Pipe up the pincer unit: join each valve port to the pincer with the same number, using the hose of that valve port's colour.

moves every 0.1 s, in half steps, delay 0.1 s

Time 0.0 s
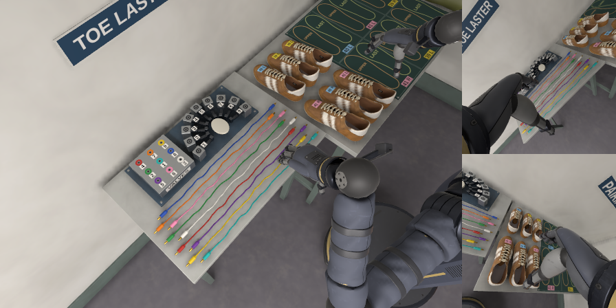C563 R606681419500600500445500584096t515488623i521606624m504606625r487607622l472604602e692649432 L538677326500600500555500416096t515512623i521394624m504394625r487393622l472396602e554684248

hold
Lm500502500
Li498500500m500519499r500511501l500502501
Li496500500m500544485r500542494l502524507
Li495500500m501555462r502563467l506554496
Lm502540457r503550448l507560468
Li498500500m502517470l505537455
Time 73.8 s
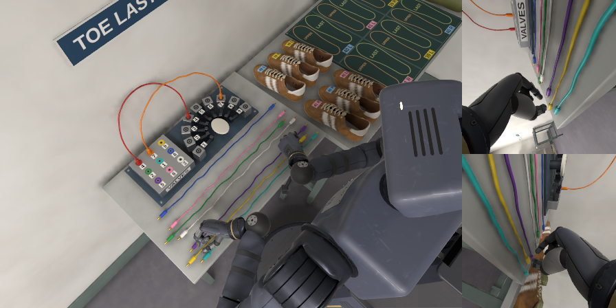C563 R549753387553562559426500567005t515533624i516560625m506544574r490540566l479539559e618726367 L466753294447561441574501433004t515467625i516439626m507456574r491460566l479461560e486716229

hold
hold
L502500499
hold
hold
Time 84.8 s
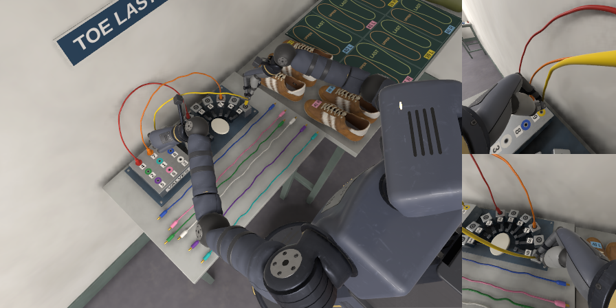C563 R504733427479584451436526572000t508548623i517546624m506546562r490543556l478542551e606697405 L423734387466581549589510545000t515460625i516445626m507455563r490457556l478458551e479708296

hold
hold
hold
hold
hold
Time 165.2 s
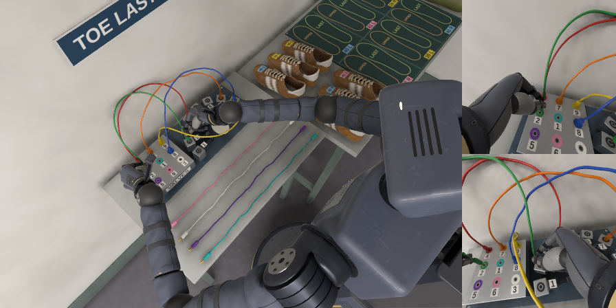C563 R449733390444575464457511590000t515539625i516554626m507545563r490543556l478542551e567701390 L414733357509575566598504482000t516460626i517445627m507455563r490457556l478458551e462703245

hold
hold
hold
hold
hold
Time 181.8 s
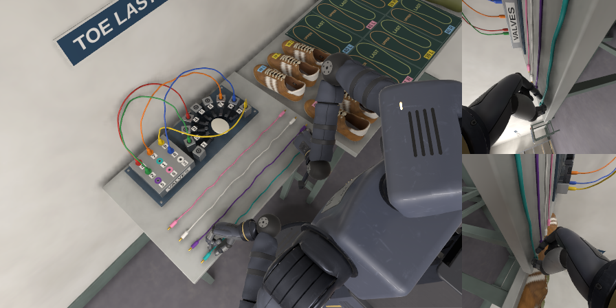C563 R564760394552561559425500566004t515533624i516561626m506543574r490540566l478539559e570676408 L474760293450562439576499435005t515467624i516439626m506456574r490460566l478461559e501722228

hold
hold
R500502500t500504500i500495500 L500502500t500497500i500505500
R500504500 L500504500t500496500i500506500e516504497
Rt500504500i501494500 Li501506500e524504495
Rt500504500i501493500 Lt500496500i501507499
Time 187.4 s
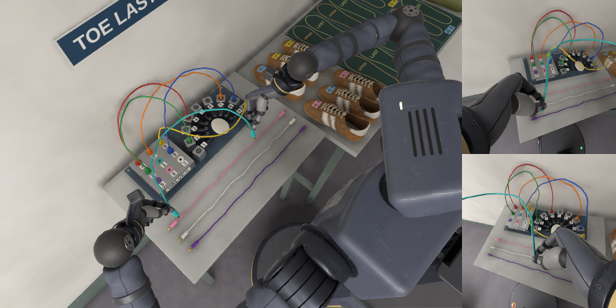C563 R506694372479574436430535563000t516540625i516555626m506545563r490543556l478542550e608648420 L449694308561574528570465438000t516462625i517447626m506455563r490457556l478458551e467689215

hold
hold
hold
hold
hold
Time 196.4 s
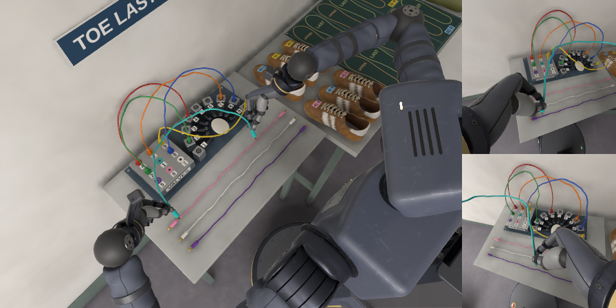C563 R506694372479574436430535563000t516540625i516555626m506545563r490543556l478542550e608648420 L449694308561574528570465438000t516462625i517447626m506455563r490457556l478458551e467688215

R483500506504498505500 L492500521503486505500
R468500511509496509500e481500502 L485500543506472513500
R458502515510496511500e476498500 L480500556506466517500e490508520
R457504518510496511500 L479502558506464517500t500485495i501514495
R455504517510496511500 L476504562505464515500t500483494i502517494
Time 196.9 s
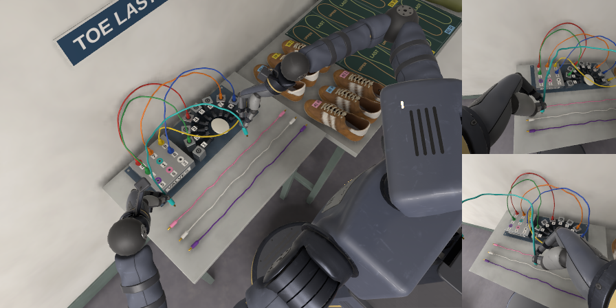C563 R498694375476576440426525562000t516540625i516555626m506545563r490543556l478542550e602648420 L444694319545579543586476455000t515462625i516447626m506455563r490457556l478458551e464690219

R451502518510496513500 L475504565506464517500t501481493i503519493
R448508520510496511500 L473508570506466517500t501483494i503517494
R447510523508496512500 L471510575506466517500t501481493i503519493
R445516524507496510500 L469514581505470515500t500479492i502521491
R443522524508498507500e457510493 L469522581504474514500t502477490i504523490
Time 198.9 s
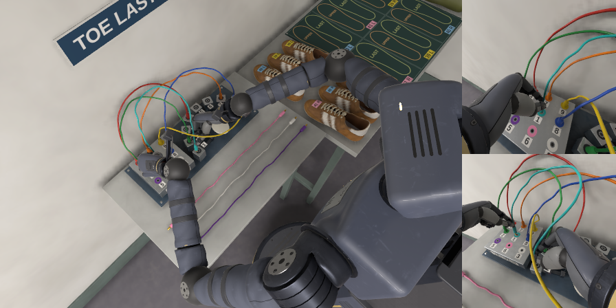C563 R459733381466579449419502559000t517540625i518555627m506545563r490543556l478542550e571674409 L423733367494579561600503507000t515462625i516446626m506455563r490457556l478458551e470712262

Lt501487496
hold
hold
R502500499
hold
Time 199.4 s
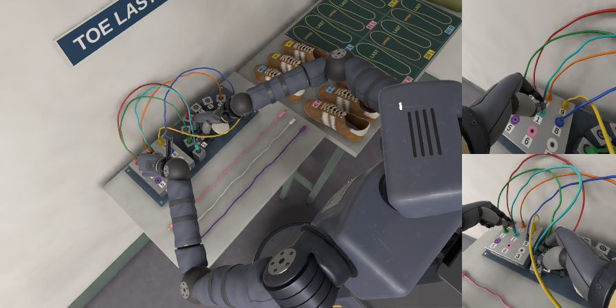C563 R459733381465579450419502559000t516540625i516555627m506545563r490543556l478542550e571674409 L423733367494579561600503507000t515462625i516446626m506455563r490457556l478458551e470712262

R500502500 L501500502503500505500
R501504502 L502500504506500513500
L503500505506500513500
L502500504503500507500
R501500502
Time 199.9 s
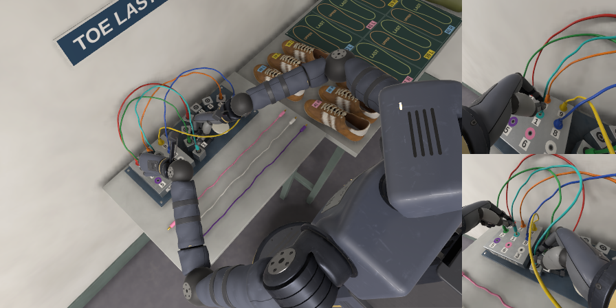C563 R459734381465579449419502559000t516540625i516555627m506545563r490543556l478542550e571674409 L423733368488577563599510507000t515462625i516446626m506455563r490457556l478458551e472714262

hold
hold
R498502501 L499502498
R498504501 L498504496
R500508500 L498508496
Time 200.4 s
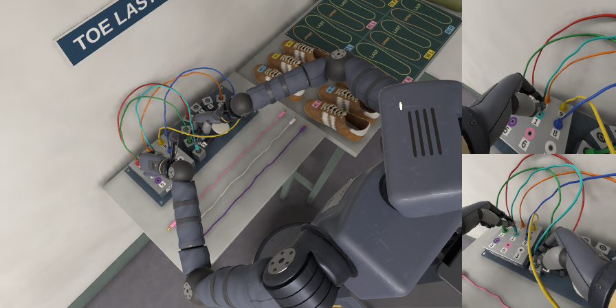C563 R459734381465579449419502559000t516540625i516555627m506545563r490543556l478542550e571674409 L423733368488576563599510507000t515462625i516446626m506455563r490457556l478458551e472714262

R500510500 L499510498
R501508497503500501500 L502508499501500502500
R503504496506500504500 L503506496502500504500
R504506494511500506500 L506506493503500507500
R506508493512500507500t500514495i502484494 L507508490502500510500
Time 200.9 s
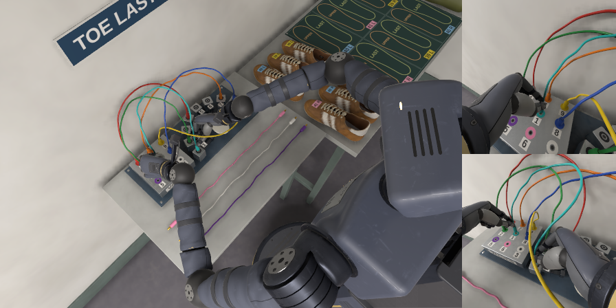C563 R459736381464580452419499559000t516540625i516555627m506545563r490543556l478542550e572676408 L423735367486576564599512507000t515462625i516446626m506455563r490457556l478458551e473715261

R504508494t501516494i503482493 L506508493t501485495i503516494
R502508499503500501500t502518493i504480492 Lt501482494i503518493
R498506501t501520492i504477491 Lt502480493i504521492
Rt502522491i505475490 Lt502478492i504523491
Rt502524490i505473488 Lt502476490i505525489
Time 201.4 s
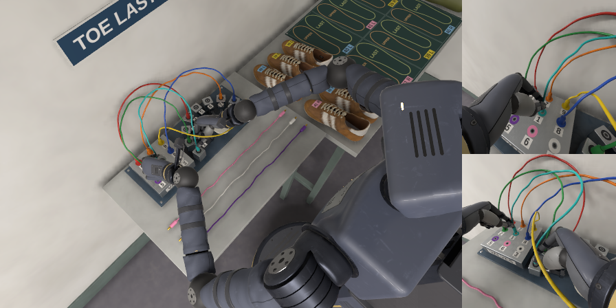C563 R460736380461581456419494559000t515541625i516556627m506545563r490543556l478542550e573680408 L424735366483574565598516507000t515462625i516447626m506455563r490457556l478458551e475716259

Li505525489
hold
Lt502475490
R499508498503500496500 L499506503496498500500
R499512498511500490500 L498510505484496499500
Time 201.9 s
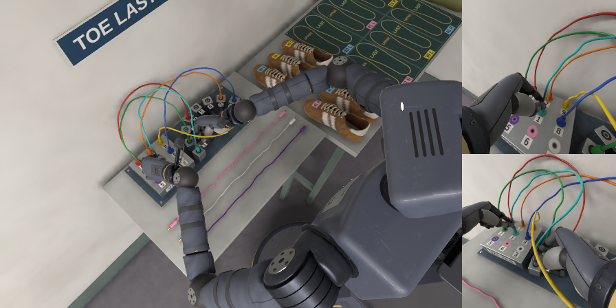C563 R460736380462581456419494559000t516541625i516555627m506545563r490543556l478542550e573680408 L424735366483574565598516507000t515461625i516447626m506455563r490457556l478458551e475716259

R498516496519502484500 L500516509472496497500
R496522497523502483500 L500522509467496496500
R496526497519502484500 L499526507470496497500
R498520501511500490500 L498522505481498498500
R501520502504500494500
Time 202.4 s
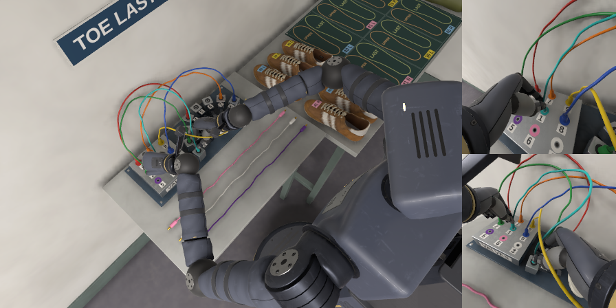C563 R459738379470590470419493559000t516541625i517555627m506545563r490543556l478542550e568678406 L424737367482586547598517508000t515461625i516447626m506455563r490457556l478458551e473714267

L500520500
hold
hold
hold
R500528504e496502497 L496528502e498498501
R501536506 L497538504
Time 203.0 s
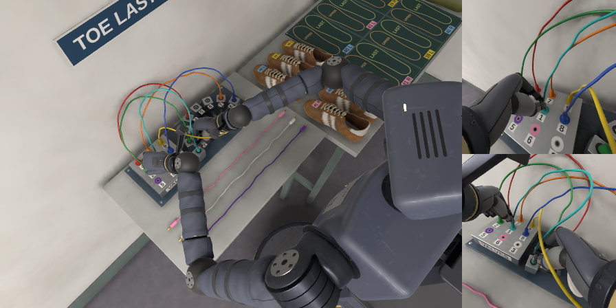C563 R460738379470591470419493558000t516541625i517555627m506545563r490543556l478542550e567677406 L424737367482587546598517507000t515461625i516447626m506455563r490457556l478458551e472713268

R501544506t501522491i504475490 L497546504
R501552506t501516494i503481493m500500501r500500501l500500501 L499554503
R499558507t500512496i502486495m500500502r500499502l500499502 L496560502t502480493i504520492
R500558504t499511496i500489496m500500504r500499503l501499503 L496558500t501483494i503517494m500500501r500500501l501500501
Rm500499504r500499503l501499503 L496558500t500489496i502511496m500500503r500501502l501501502
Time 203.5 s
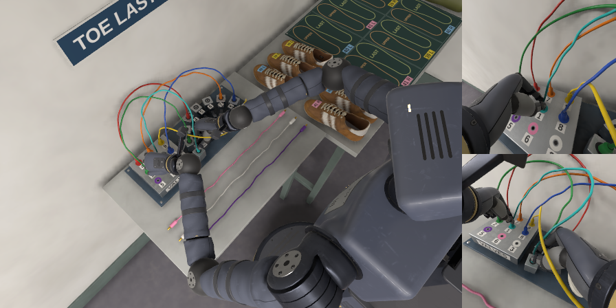C563 R460740380469590470419492558000t519540625i521554627m506545564r490543557l478541551e567679405 L424739368481586548598518507000t516461625i516447626m506455563r490457556l478458551e473714268

R498552505m500499503r500499503l501499503 L493552499492498493500m500501504r500501503l501501503
R498532505m500500502 L494530501m500501504r500501503
R498510505 L494506501r500501503l500501502
R497508504t499509498m500500501r500500501 L493504499t500488496i502514495
Lt500487496i502515495
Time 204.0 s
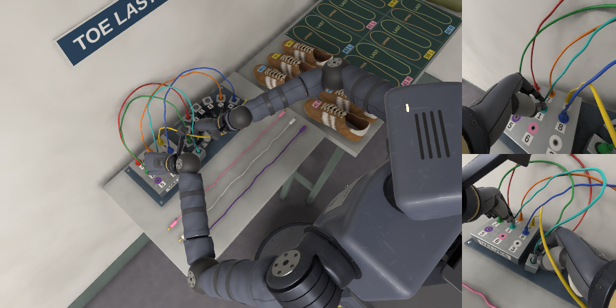C563 R460739380470591470419493558000t517542624i517557627m506544568r490541561l479540555e568678406 L424739368482587546598517508000t516461625i517446626m506456567r490459560l479460554e473714269

Lt500485495i502516494r500499499
Lt500484495i502517494m500500499l501499499
R497512504 Lt501482494i503517493
Li503519493r500500499
Lt501480493i504520492m500499499r500500498l500500499
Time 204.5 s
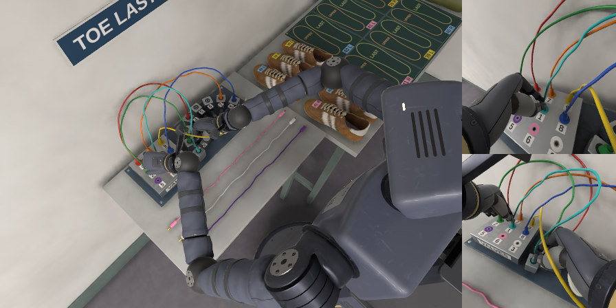C563 R460739380471591470419493558000t517543625i517558627m506544569r490541562l479540555e568678406 L424738367482587546598516508000t516462625i516446626m506456567r490458560l479459554e473714269

R497510504 L497512499
R498502505t499503498i500490497m500500502r500500501l500500501 L498502501t499487495i500513495m500500501r500500501l501500501
R500496504t499495499i499498498m500500504r500499503l500499502 L497496499t500498498i500501498m500501505r500502503l500500503
R501494506t499491500i499503498m500500505l500499504e500488504 L499496498t499505499i499494499m500500506r500501507l500501504
R506486508t499491500i499504498r500499503l500499502e504482509 L502492495t499506500i498493499m500500506r500501505
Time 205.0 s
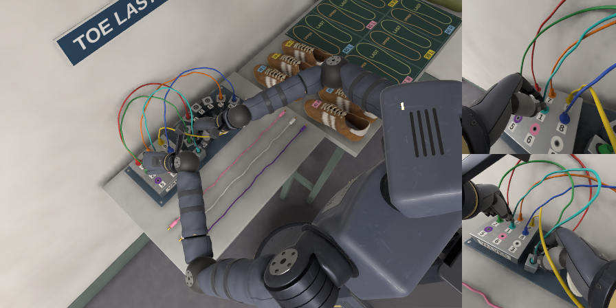C563 R460739380472591470419494558000t516541624i516557627m506544571r490541563l479539556e568677406 L424738367483588545598515508000t516462625i517446626m506456568r490459560l479459555e472714269

R522452518502500499500l500500502e520466524 L509484482498502501500t499506500i499493500m500501503r500499503e490494483
R539422531503500496500e536446534 L513478472495502503500t500502500i500497500m500500502r500500502l500500502
R548412537511502490500t500499500i500501501e538432535 L518476467486506504500i500499500
R555418538517502485500t500501500e531424529 L521478464476510505500
R563426537521502479500 L523478460469512505500
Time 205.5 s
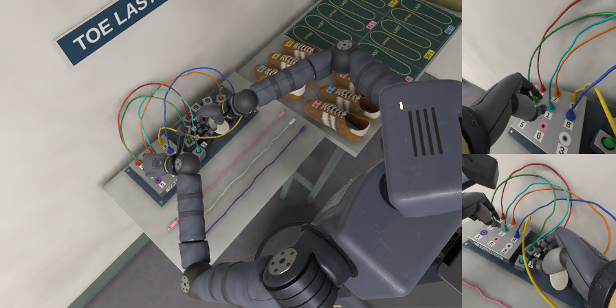C563 R467724387474593474420494559005t515532624i516561625m506544574r490540566l478539559e574666412 L426733362482589541598518505005t515468624i516439625m507456574r490460566l478460559e470712264

R570436536525502477500 L526478457466514507500l501501501
R574452532527502477500 L532482454464514508500
R580466529527502477500 L535486453464514508500
R582480528524504476500 L534490451466514507500e484482481
R583494525524504476500 L534494451466514507500e484482481
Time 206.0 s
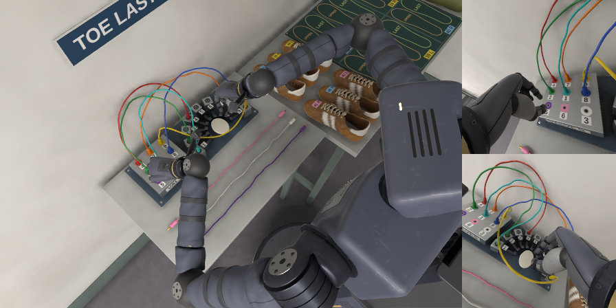C563 R487709397492600497420496560004t515533624i516561626m506544574r490540566l478539560e583650417 L434728349479597514596523486005t515467624i516439625m507456574r490460566l479461560e466709260

R581508522527502477500 L536498450464514508500
R582518519527502477500e521482503 L537500452464514508500
R581528517527504477500e514488502 L535504453466514507500
R577538515525504477500e510500502 L536510454466514507500
R574548512524504476500e500514500 L536518454464514508500
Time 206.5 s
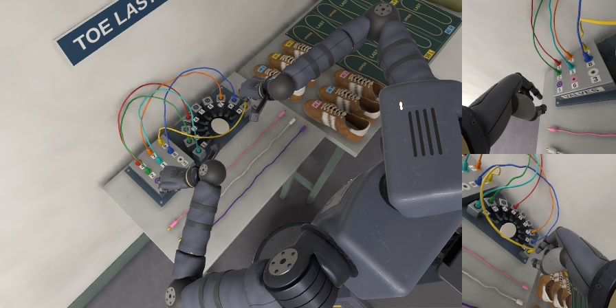C563 R510711403513597520421498562004t515533624i516561626m506544574r490540566l478539560e590644419 L443727334472595486591522466005t515467624i516439625m507456574r490460566l479461560e463705255

R570554509526502475500e494518501 L533522458464514508500
R565560507527502477500e483524497 L531526461466514507500e510510493
R561566507525504477500e473530495 L530532464466514507500e545544488
R554572503525504477500e465540492 L529538467466514507500e560556487
R547574502525502477500e459548488 L526542470464512508500e548540489
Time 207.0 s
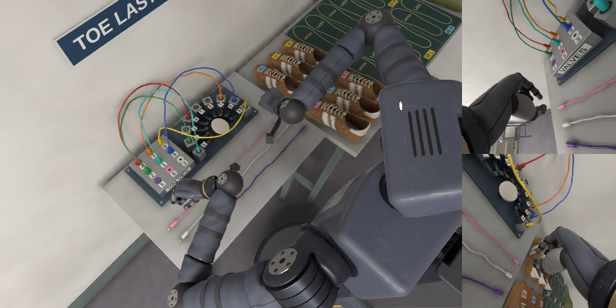C563 R529726407534585541423500564004t515533624i516561626m506544574r490540566l478539560e588650419 L452733322461584461584515448005t515467624i516439625m507456574r490460566l479461560e466708252

R540578501525502477500e452556483 L522548476465514510500e529522495
R532580503526504479500e450562477 L518558481467514509500e528520494
R522586501521504484500e452568472 L512568488472512506500e540528492
R515580500516502486500 L509568491480508505500e547530491
R510548498 L506542495490504502500e530520493
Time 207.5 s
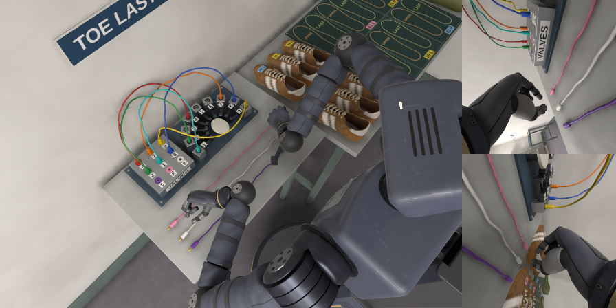C563 R540747408550566557425500566004t515533624i516561626m506544574r490540566l478539560e576665413 L457747315450565443576502435005t515467624i516439625m507456574r490460566l479461560e477717250

hold
R500500500500500500500 L500500500
hold
R501504502 L499506498
R509520509 L493522490500498500500e517508490
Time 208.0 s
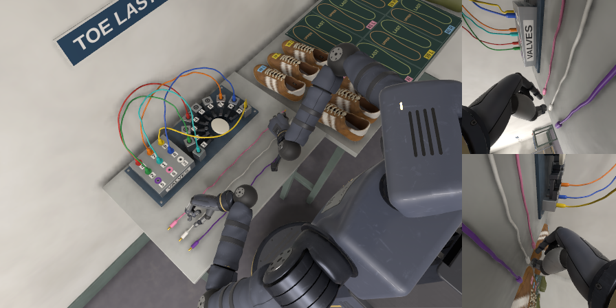C563 R541753408552562559425500566004t515533624i516561626m506544574r490540566l478539560e573670411 L457752315448562441575500434005t515467624i516439625m507456574r490460566l479461560e481719249

R514534516 L488536484498494501500e528512485
R514532516 L488534484e519508484
R512522512 L490522487
R508512507e512508503 L491512491
R503504505e514510502 L495506494
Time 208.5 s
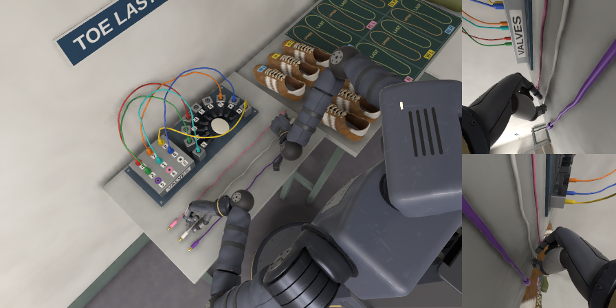C563 R544759411553562559425500567004t515533624i516561626m506544574r490540566l478539560e575673411 L455759311449561439577500436005t515467624i516439625m507456574r490460566l479461560e485721246

hold
R503500501
hold
hold
R500502500t500504500i500494500 L500502500t500495500i500504500
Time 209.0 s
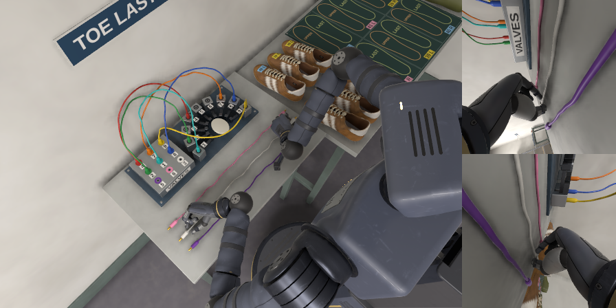C563 R545760412552562559425500566004t515533624i516561626m506544574r490540566l478539560e577674411 L454760311449561439577500436005t515467624i516439625m507456574r490460566l479461560e485721245

R500504500 L500504500
Rt500504500i501493500 Lt500495500i500504500
Rt500504500i501493499 Lt500495500i501505500
Rt500504500 Lt500495500i501506500
Rt500504500i501492498 Lt500495500i501507500
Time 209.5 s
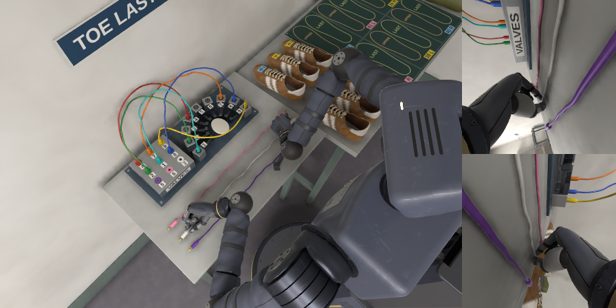C563 R544760412552562559425500567000t515538624i516556627m506544574r490540566l478539560e577675411 L454760311449561440577501436000t515461625i516442626m507456574r490460566l479461560e485721245

Rt500505500 Lt500494500i501508499
Rt500506500i502492498 Li501509498
Rt500506499i501492498 Lt500493499i501510497
Rt501513495i503483494m500500498r500501498l500500498 Lt501490496i502514496m500500499r500500499l500500499
Rt502520491i504475490m500500497r500500497l501500497 Lt502481493i504524491m500500497r500500497l500500497
